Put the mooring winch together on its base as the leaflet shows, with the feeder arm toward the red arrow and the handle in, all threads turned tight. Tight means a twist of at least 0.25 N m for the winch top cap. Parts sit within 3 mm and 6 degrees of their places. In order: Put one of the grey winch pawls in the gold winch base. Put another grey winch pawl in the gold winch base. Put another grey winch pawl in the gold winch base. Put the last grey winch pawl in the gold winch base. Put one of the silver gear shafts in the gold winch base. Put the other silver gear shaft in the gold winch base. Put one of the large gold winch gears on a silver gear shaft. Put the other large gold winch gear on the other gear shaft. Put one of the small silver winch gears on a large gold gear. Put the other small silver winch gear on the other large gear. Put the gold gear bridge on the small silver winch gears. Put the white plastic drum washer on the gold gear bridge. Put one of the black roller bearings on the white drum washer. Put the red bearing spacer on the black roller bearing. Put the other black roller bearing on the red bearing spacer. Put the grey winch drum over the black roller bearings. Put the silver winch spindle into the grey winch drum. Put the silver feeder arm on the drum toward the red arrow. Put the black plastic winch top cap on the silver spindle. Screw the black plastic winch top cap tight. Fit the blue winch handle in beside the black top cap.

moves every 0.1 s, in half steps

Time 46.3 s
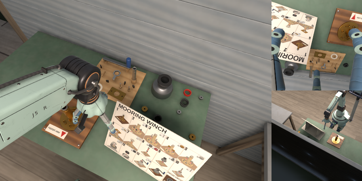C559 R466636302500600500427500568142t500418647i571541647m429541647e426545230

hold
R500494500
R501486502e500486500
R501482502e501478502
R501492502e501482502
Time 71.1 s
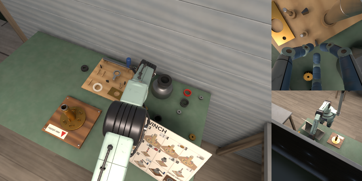C559 R505699373487597522599510513017t500484647i514508646m486508646e493599283

R500500500500500500500
hold
R500502500498498499500
R499508502487490491500
R496516507477482483500
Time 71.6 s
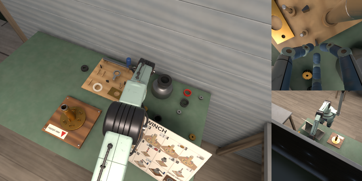C559 R504700373491598516598507518017t500484647i514508646m486508646e493602285

R494524510475478481500
R497528507475480483500
R499532502483488488500
R500534500
R500520500
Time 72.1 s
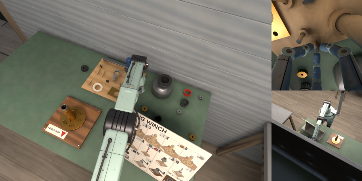C559 R504708374500600500596500529017t500484647i514508646m486508646e488626290

hold
hold
Rt500505500i496498500m504498500
hold
Rt500506500i496497500m504498500
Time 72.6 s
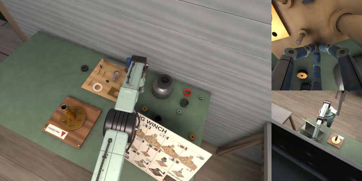C559 R504708374500600500596500529010t500488647i511507647m489507646e488626290

Rt500506500i496497500m504497500
Rt500504500i498498500m504497500
Rt500500499i500500499m504497500
Rt500504497i495497497m503498498
Rt500508496i491494495m507496495
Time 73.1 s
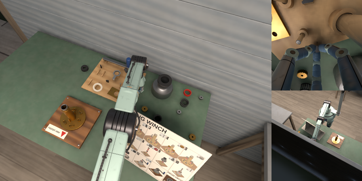C559 R504708374500600500596500529006t500490647i511507647m492505647e488626290

R500498500t500509496i490493495
R500486500m507497496
R500474500t500507497
R500470500
R500472500
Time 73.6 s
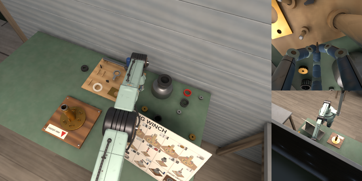C559 R504703374500600500596500529004t500491647i510507647m492505646e488623290

R500484500
hold
hold
R497472497
R494442491498498500500
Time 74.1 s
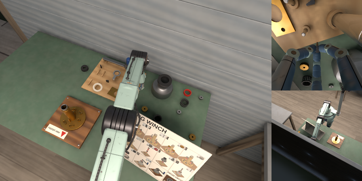C559 R504697374500600500596500529004t500491647i510507647m492505646e488619290

R482418486498496499500
R469414481498494499500
R447418478498490499500
R430432475495486497500
R416448475493482496500
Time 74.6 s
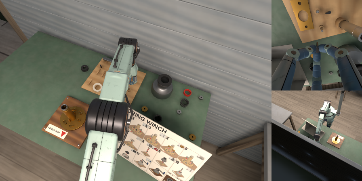C559 R490676368503600498592498538004t500491647i510507647m492505646e482598285

R408464475493480496500
R404480478493480497500
R400488478493480497500i492492494m507497496
R400498477493478496500
R400502477491478496500
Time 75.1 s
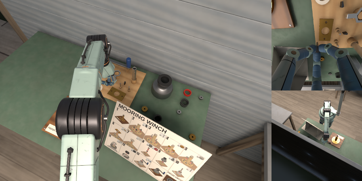C559 R463673362508599492583498556004t500491647i510506647m492505646e468589282

R399508475491478498500
R401514472491476498500
R402520470491474498500
R406526467489474496500
R411532464489476496500
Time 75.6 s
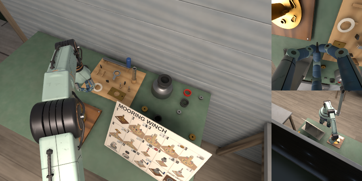C559 R437678353513598486567501574004t500491647i510506647m492505646e453592281

R411538464489474498500
R417544460488474501500m506498497
R427546462490476500500
R443542466492480500500
R461534472494486499500
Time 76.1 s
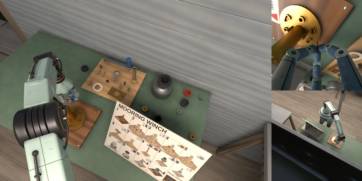C559 R417689343518596480549508587004t500491647i510506647m492505646e440599281

R480520486496492499500
hold
R500500500
hold
R500502498
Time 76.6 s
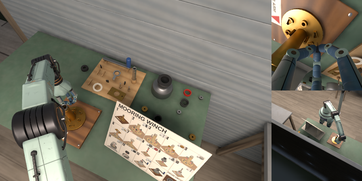C559 R416691342519596479547509588004t500491647i510506647m492505646e438600280

R501516494
R503532487500502502500
R505538485
R503532487500502502500
R502520491
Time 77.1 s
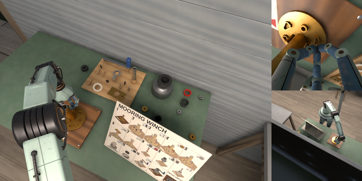C559 R416699339517596479549510587004t500491647i510506647m492505646e439600281

hold
hold
hold
R500502498500500498500
R500504498501500496500
R500506498
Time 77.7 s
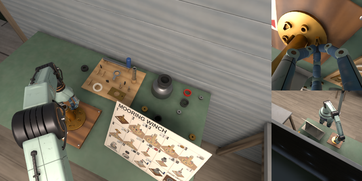C559 R417699338519596480549509587004t500491647i510506647m492505646e438600280

R500508498500500498500t501507496m505498497
R498508500
R498506500
R498504500
R498502500500500502500
